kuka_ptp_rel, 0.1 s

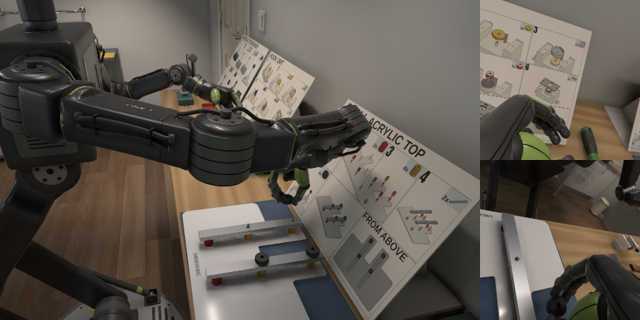R joints 82 35 -91 62 123 -94 -110, 493 -202 92, 0 2 -100, -71 70 2, 19, tips 16 31 124, 24 65 125, 6 65 124, -10 43 56, -22 42 51. L joints 0 49 -1 124 63 -48 58, 453 202 147, 17 -80 -58, -98 -21 0, 20, tips 15 -29 124, 24 -64 125, 6 -64 125, -10 -40 67, -21 -39 60. Torso joints 406. Base. Camera 230 -824 544, 21 86 -47, 97 -24 0

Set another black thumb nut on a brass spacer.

R: PTP_REL {A1 -0.36, A2 0.03, A3 0.05, A4 -0.51, A5 -0.27, A6 -0.60, A7 -1.84}
R: GRIP(3.6)
